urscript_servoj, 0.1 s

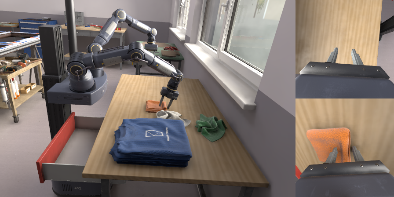R joints -5 75 2 48 -20 76 -72, 591 -119 821, -26 0 -97, 96 -2 -26, 48. L joints 23 32 -4 72 6 78 -120, 494 377 1016, -1 -42 -91, -100 2 0, 44. Torso joints 543. Base. Camera 425 -1348 1421, 4 91 -41, 100 -1 7
servoj([-0.0829, 1.3077, 0.0357, 0.8323, -0.3527, 1.3279, -1.2622]) # right
rq_move(143) # right
servoj([0.4085, 0.5554, -0.0683, 1.2647, 0.1123, 1.3674, -2.0874]) # left
rq_move(154) # left
set_torso([0.543])
set_base([0.000, 0.000, 0.0000])

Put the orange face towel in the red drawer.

servoj([-0.0771, 1.3062, 0.0393, 0.8354, -0.3497, 1.3261, -1.2678]) # right
rq_move(159) # right
set_base([0.000, 0.000, -0.0001])
